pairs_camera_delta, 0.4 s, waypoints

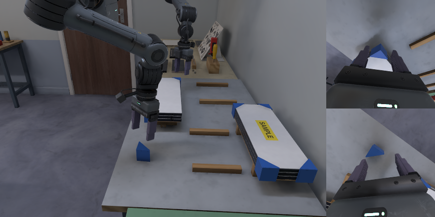R -71 78 835, -12 92 39, -63 -37 69, 79. L 101 -203 1299, -5 91 42, 67 34 -66, 62. Base. Camera 554, 0 -89 -46

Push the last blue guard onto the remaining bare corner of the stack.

R: position x=+1 y=+33 z=-10 rotation rx=-1.4 ry=-0.1 rz=+1.4 | L: position x=+0 y=+0 z=+0 rotation rx=-0.1 ry=+0.1 rz=+0.0 | base forward=+0 left=+0 turn_left=+0.0
